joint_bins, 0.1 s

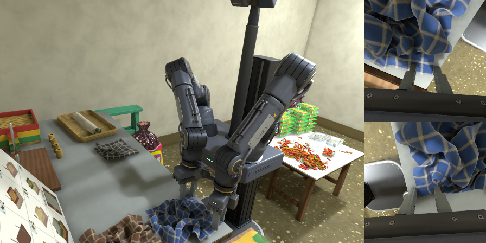R joints -40 70 14 71 -33 59 -17, 413 198 793, 2 0 -100, 100 -8 2, 33. L joints 25 27 5 111 -35 39 -63, 407 351 793, 2 1 -100, -93 -36 -2, 34. Torso joints 446. Base. Camera 904 759 1390, -57 -72 -39, -80 59 7

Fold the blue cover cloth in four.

128 128 128 128 128 128 128 58 128 128 128 128 128 128 128 59 128 128 128 128
